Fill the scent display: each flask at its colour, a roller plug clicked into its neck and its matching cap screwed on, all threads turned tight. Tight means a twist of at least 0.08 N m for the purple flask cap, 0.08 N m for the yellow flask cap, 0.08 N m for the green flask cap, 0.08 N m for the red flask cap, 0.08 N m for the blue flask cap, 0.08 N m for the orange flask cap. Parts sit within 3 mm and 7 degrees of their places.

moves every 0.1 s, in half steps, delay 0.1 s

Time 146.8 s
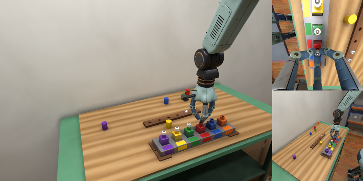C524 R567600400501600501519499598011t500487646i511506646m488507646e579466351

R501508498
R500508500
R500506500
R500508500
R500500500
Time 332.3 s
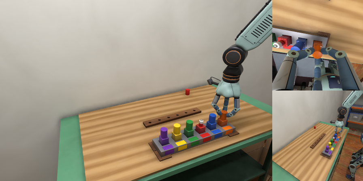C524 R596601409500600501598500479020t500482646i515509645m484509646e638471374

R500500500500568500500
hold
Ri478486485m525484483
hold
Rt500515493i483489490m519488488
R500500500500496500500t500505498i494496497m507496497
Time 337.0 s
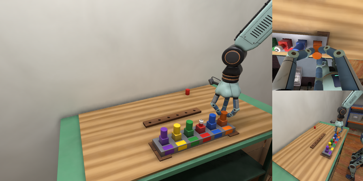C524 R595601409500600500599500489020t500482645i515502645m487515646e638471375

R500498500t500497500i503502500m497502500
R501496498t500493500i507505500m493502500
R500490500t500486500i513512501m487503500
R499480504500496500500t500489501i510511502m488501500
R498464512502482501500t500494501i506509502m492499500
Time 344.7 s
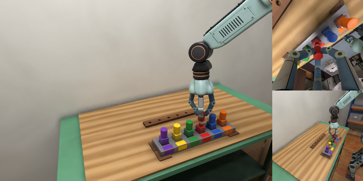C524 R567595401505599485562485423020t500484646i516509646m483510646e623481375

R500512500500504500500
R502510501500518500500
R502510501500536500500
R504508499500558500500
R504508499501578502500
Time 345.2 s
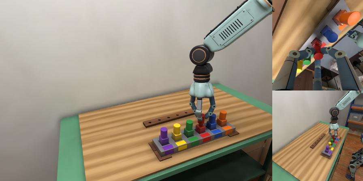C524 R567598401502599484540485409020t500484646i516509646m483510646e623481376

R505506497501594502500
R503506497499602502500
R503506497498606501500
R503506497500606500500
R502504494500604500500
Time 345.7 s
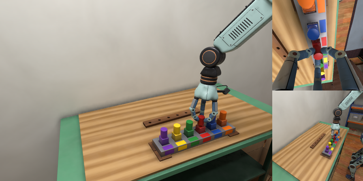C524 R568600400488599490450486415020t500484646i516509646m483510646e628477374

R500502492499606502500
R500502494499606502500i474486482m524485485
R498502493499606502500
R496500493499606502500
R494502494498608501500
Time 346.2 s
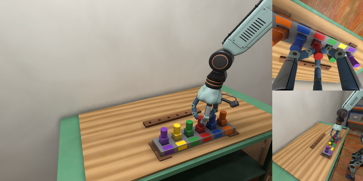C524 R568600399485599505401485495020t500484646i516509646m483510646e629474369

R493502496498608501500
R495502496500600500500
R494502498500562500500
R500500500500492500500
hold
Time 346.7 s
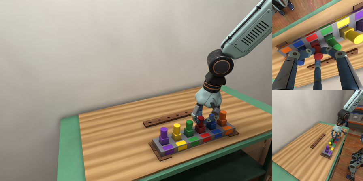C524 R567600398491599513415485551020t500484646i516509646m483510646e626474367

hold
hold
hold
R499498502500496500500t500517491i478487485m521488487
R498496506501488498500t500507497i490494495m509494496
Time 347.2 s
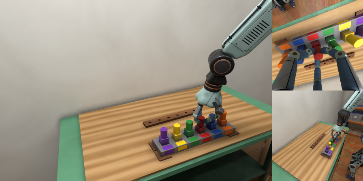C524 R568600399490599512413485546020t500484646i516509646m483510646e627474367

R498494506498466493500t500499500i501500500m499500500
R498494506495442488500t500497500i502502500m498501500
R498496506496420484500t500496500i504502500m497503500
R499498502495406484500t500493500i505503500m496504500
R499500502494398486500m496503500
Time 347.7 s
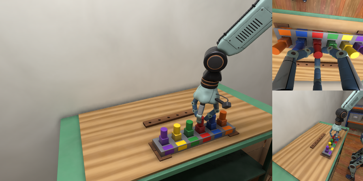C524 R567599400496600505401496490030t500478647i520511647m479512646e625476369

R499500502493398489500m499501500
R500500500496398493500t500499500
R500502500499398498500
R500500500500396500500
R500500500502398499500
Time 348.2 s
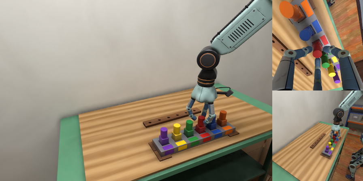C524 R567599400500600499451499413036t500474647i522513647m478513646e624478371

R500500500502396499500
R500500500500398500500
R500500500500398500500
R500500500500398500500
R500500500500396500500
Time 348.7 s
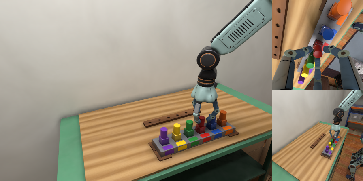C524 R567599400500600499544500410036t500474647i522513647m478513646e624478371

R500500500502404501500
R500500500502440501500
R500500500500478500500
R500500500
hold
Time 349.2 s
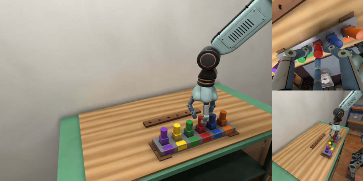C524 R567599400500600500580500440036t500474647i522513647m478513646e624478371

R500500500500502500500t500505500i495497500m503498501
R500500500500506500500
R502498501501510498500t500505500i495497500m504497500
R502498501502516499500t500505500i495497500m505497500
R500500500502526501500t500505500i495497500m505497500
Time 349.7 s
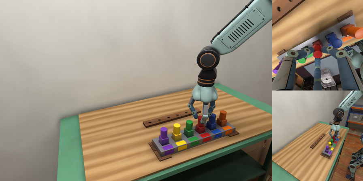C524 R568599400500600500575500434025t500480647i518510647m482511647e624477370

R500502500499548502500t500501499i498499499m501499499
R500502500498570501500t500508496i488493494m510494494
R500502500500590500500t500516492i478488487m520488488
R500502500500606500500t500521488i473485481m526484482
R499500498499612502500i473486482m525485483
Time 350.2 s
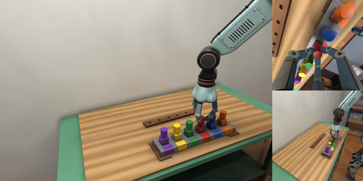C524 R568600400500600500514500401020t500482646i516508646m484510646e624478371

R500500500499612502500t500520489m524485484
R500500500500614500500i474487483
R500500500500612500500
R500500500499612502500
R500500500499612502500
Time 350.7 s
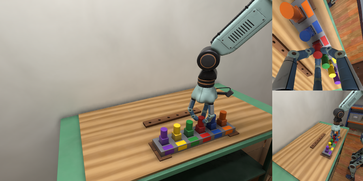C524 R568600400500600500421500438020t500483646i516508646m484510646e624478371

R500500500499614502500
R500500500499614502500
R500500500499614502500
R500500500500612500500
R500500500500612500500
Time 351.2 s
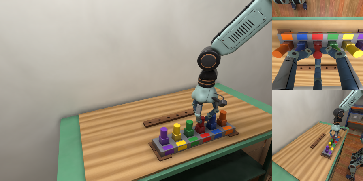C524 R568600400500600500408500539020t500483646i516508646m484510646e624478371

R500500500499612502500t500519490i473487483m524484484
R500500500499612502500
R500500500499614502500
R500500500499614502500
R500500500500612500500
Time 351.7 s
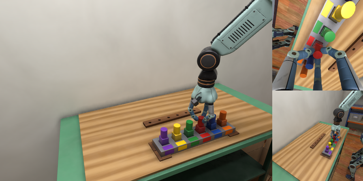C524 R568600400500600500489500599020t500483646i515509646m484510646e624478371

R500500500500612500500
R500500500499612502500
R502500501499614502500
R500500500499612502500
R500500500500612500500
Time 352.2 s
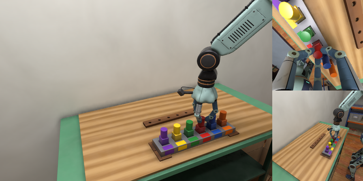C524 R568600400500600500581500559020t500483646i515509646m484510646e624478371

R500500500500612500500
R500500500499612502500
R500500500499606502500
R500500500500566500500
R500500500500524500500i473488482m524483483
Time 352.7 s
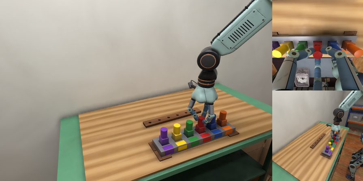C524 R568600400500600500596500472020t500483646i515509646m484510646e624478371

Rt500517492i476489485m521485486
Rt500513494i480492489m517487490
Rt500510496i485493493m513491493
R501500498500494500500t500504498i495498498m505497498
R501500498500486500500t500499500i501500500m500501500
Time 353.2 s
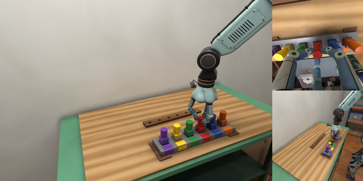C524 R568600400500600500596500472021t500482646i515509647m483509646e624478371

R500500500501462498500t500497500i503501500m498502500
R500498500501436498500t500496500i504502500m497503500
R500500500500410500500t500495500i506503500m496503500
R500500500500394500500t500495500
R500500500501388498500t500497500i503502500m498501500
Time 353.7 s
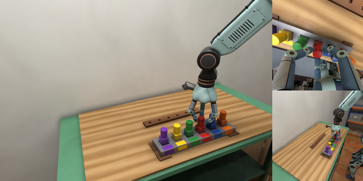C524 R568600400500600500593500537033t500475646i521512647m478512647e624478371

R500500500501386498500t500499500
R500500500500384500500
R500500500500384500500
R500500500501386498500
R500500500501386498500
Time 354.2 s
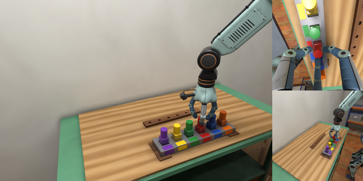C524 R568600400500600501512499599036t500474646i522513647m478513647e624478371

R500500500499384498500
R500500500499386498500
R500500500500386500500
R500500500500386500500
R500500500500384500500
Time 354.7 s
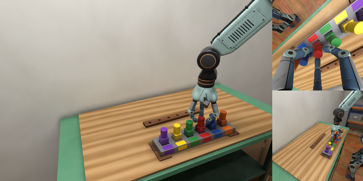C524 R568600400500600500418500557036t500474646i522513647m478513647e624478371

R500500500501386498500
R500500500501386498500
R500500500501386498500
R500500500500386500500
R500500500500386500500
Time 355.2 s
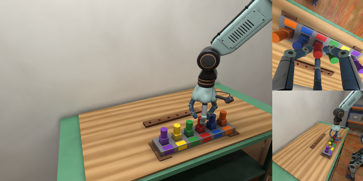C524 R568600400500600500410500456036t500474646i522513647m478513647e624478371

R500500500501384498500
R500500500501386498500
R498500499501384498500
R500500500500386500500
R500500500500384500500
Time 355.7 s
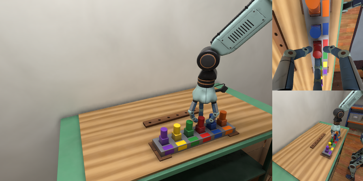C524 R568600400500600500497500400036t500474646i522513647m478513647e624478371

R500500500501386498500
R500500500501386498500
R500500500500392500500
R500500500500432500500
hold
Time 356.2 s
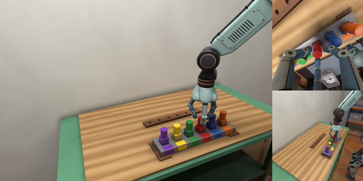C524 R568600400500600500579500438036t500474646i522513647m478513647e624478371

hold
hold
R500498500500504500500t500505500i496497500m504498500
R500498500499508502500
R500500500499518502500i495497500m504498500
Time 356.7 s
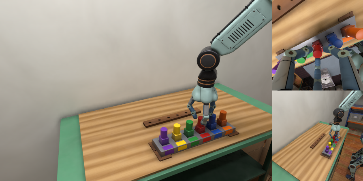C524 R568600400500600500578500437030t500478646i520511647m480511647e624478371

R502500501500528500500t500505500i495497500m504497500
R500500500500548500500i495497500m504497500
R500500500500570500500t500499500i495497500m504497500
R500502500500590500500t500504498i493496497m506497497
R500502500499604502500t500513494i483491490m516491491
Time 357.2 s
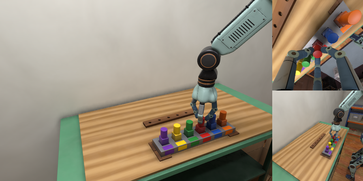C524 R568600400500600500534500406023t500479647i517508648m483509647e624478371

R500502500499610502500t500521489i475488483m524487484
R500502500498612499500t500522489i474487482m525485483
R500500500498612499500
R500500500499614502500t500520489
R500500500499612502500
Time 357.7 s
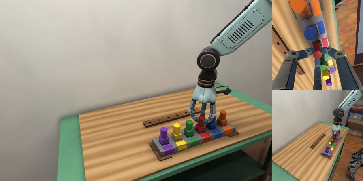C524 R568600400500600500436500423020t500482646i515508646m484509646e624478371

R500500500500612500500
R500500500500612500500
R500500500499614502500
R500500500499614502500
R500500500498612499500
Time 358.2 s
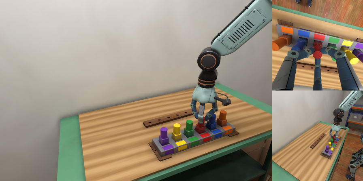C524 R568600400500600500402500517020t500482646i515508646m484509646e624478371

R500500500498612499500
R500500500499612502500
R500500500499612502500
R500500500500612500500
R500500500500612500500
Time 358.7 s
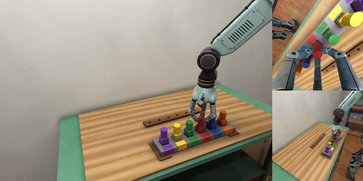C524 R568600400500600500466500594020t500482646i515508646m484509646e624478371

R500500500499612502500
R500500500499614502500
R500500500499612502500
R500500500500612500500
R500500500500612500500
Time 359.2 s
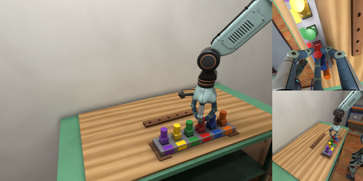C524 R568600400500600500565500576020t500482646i515508646m484509646e624478371

R500500500499612502500
R501500498499612502500
R500500500499612502500t500519490m524484483
R500500500500604500500
R500500500500566500500
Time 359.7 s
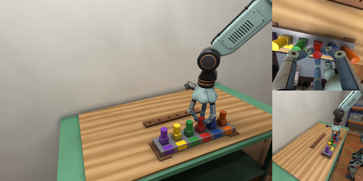C524 R568600400500600500599500483020t500482646i515508646m484509646e624478371

R500500500500524500500
Rt500517492i478488486m522486486
Rt500513494i483491490m517488489
R500500500500498500500t500510496i487493493m513491493
R500500500500494500500t500504499i495498498m505497498
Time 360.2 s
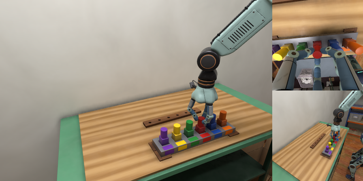C524 R568600400500600500596500473020t500481646i515508646m484509646e624478371

R498500499500486500500t500499500i501500500m499501500
R499500498500464500500t500497499i502501500m498502500
R501500498500436500500t500495499i504502499m496502499
R500500500500410500500t500494500i506503500m495503500
R500500500500394500500i506503500m496503500
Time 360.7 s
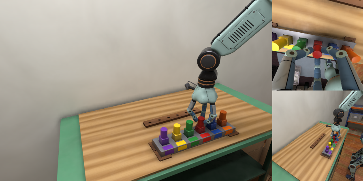C524 R568600400500600500598500518030t500476646i519511646m480511646e624478371

R500500500501388498500t500499500i503502500
R500500500501386498500m500501500
R500500500500386500500t500501500
R500500500500386500500
R500500500500384500500
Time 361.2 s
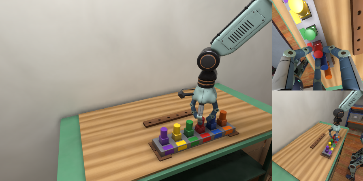C524 R568600400500600500532500595035t500475646i522513646m478513646e624478371

R500500500500384500500
R500500500500386500500
R500500500501386498500
R500500500501386498500
R500500500500384500500
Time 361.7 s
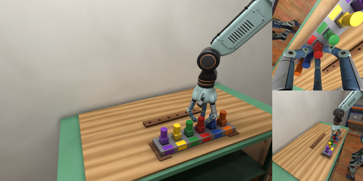C524 R568600399500600500432500573035t500475646i522513646m478513646e624478371

R500500500500384500500
R500500500502386501500
R500500500502386501500
R500500500501384498500
R500500500501386498500
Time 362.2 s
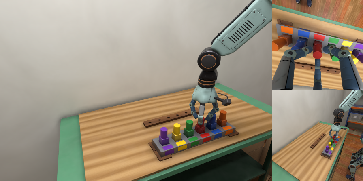C524 R568600400500600500403500474035t500475646i522513646m478513646e624478371

R500500500500386500500
R500500500500386500500
R500500500501386498500
R500500500502388499500
R500500500502386501500
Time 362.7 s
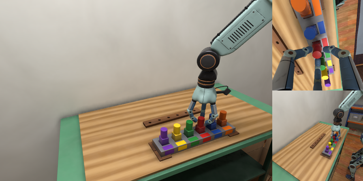C524 R568600400500600500476500403035t500475646i522513646m478513646e624478371

R500500500500386500500
R500500500500386500500
R500500500500384500500
R500498500501392498500
R500500500500432500500
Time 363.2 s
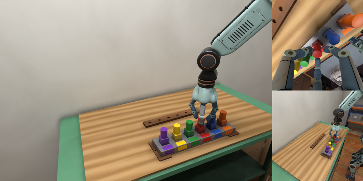C524 R568600400500600500573500432035t500475646i522513646m478513646e624478371

hold
hold
hold
R499498502502504499500t500504500i496498500m504498500
R499498502502508499500
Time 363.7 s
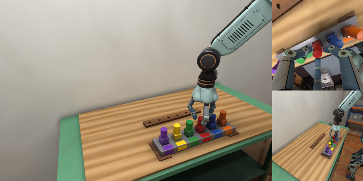C524 R568600400500600500579500438034t500476646i522513646m479513646e624478371

R500500500502516501500t500504500m504498500
R500500500500528500500t500504500i496498500m504497500
R500500500500550500500t500504500i496498500m504497500
R500502500499570502500t500504500i496498500m504497500
R500502500499590502500t500503499i495497498m505497498
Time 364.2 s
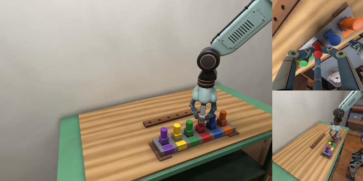C524 R568600400500600501551501414024t500480647i517510647m483510647e624478371

R500502500500606500500t500511495i486492492m514491492
R500502500500612500500t500519490i477487485m523486485
R500502500499612502500t500521488i475486483m525485482
R500500500499612502500t500520489m524486483
R500500500499614502500
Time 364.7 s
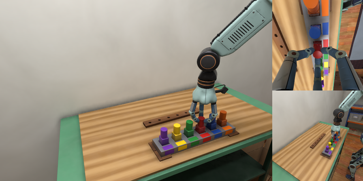C524 R568601400500600501453501412020t500482646i516509646m485509646e624478371

R500500500499612502500
R500500500499612502500
R500500500499614502500
R500500500499612502500
R500500500499612502500
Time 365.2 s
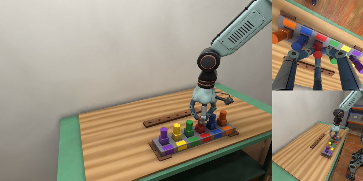C524 R568601400500600501400500497020t500482646i516509645m485509646e624478371

R500500500499612502500
R500500500498614501500
R500500500498612501500
R498500499500612500500
R498500499500612500500
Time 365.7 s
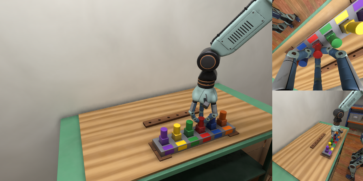C524 R568601400500600500449500586020t500482646i516509646m485509646e623478371

R500500500501612502500
R500500500501612502500
R500500500499612502500
R500500500499614502500
R500500500499612502500
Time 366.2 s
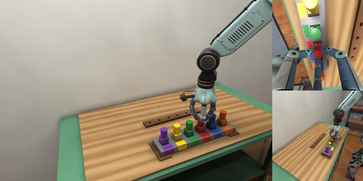C524 R568601400500600500549500587020t500482646i516509646m485509646e623478371

R500500500499612502500m523485484
R500500500500612500500
R500500500500612500500
R500500500499612502500
R500500500499606502500
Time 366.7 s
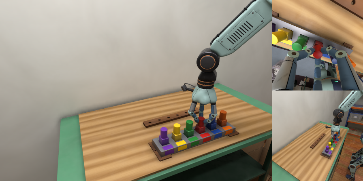C524 R568601400500600500600500500020t500482646i516509645m485509646e623478371

R500500500500566500500
R500500500500524500500
hold
hold
R500498500501496498500t500510495i487493493m512492493
